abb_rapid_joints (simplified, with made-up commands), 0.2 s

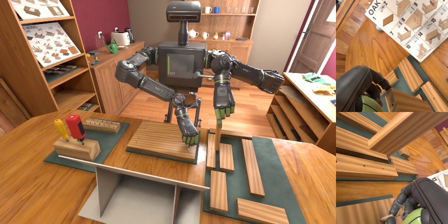R joints 93 4 -114 95 41 -49 70, 478 124 822, 19 -3 -98, 69 71 12, 0, tips 18 37 107, 19 53 108, 7 45 65, -10 42 58, -22 41 52. L joints 80 52 -61 119 56 -102 52, 479 242 999, -1 21 -98, -100 0 1, 37, tips 15 -12 124, 15 -83 126, 6 -44 66, -10 -42 59, -22 -41 54. Torso joints 358. Base. Camera 1055 164 1397, -81 -20 -56, -24 97 0
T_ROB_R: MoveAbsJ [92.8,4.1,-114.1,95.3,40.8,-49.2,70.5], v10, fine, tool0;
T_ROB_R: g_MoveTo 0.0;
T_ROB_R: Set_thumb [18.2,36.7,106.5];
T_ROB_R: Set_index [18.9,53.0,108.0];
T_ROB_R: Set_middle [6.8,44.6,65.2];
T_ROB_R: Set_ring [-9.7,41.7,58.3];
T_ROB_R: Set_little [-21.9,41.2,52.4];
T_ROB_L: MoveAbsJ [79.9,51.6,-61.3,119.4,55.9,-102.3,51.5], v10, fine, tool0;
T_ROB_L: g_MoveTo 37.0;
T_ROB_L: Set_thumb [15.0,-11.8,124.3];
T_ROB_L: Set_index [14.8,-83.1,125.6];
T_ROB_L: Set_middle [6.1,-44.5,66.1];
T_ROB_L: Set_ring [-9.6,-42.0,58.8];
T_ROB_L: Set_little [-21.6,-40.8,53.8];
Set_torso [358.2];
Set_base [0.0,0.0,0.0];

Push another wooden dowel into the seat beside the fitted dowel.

T_ROB_R: MoveAbsJ [92.3,4.0,-114.2,94.6,40.5,-48.7,70.2], v30, fine, tool0;
T_ROB_R: Set_thumb [18.8,40.6,105.1];
T_ROB_R: Set_index [19.5,49.4,106.0];
T_ROB_R: Set_middle [6.8,44.6,65.1];
T_ROB_R: Set_ring [-9.7,42.8,57.5];
T_ROB_R: Set_little [-21.6,41.4,52.2];
T_ROB_L: MoveAbsJ [80.0,51.6,-61.3,119.4,55.9,-102.3,51.5], v10, fine, tool0;
T_ROB_L: g_MoveTo 21.8;
T_ROB_L: Set_thumb [15.3,-17.0,124.1];
T_ROB_L: Set_index [15.1,-77.7,125.5];
T_ROB_L: Set_middle [6.2,-44.5,66.0];
T_ROB_L: Set_ring [-9.6,-42.1,58.6];
T_ROB_L: Set_little [-21.2,-40.5,54.1];
Set_base [-0.2,0.2,0.0];
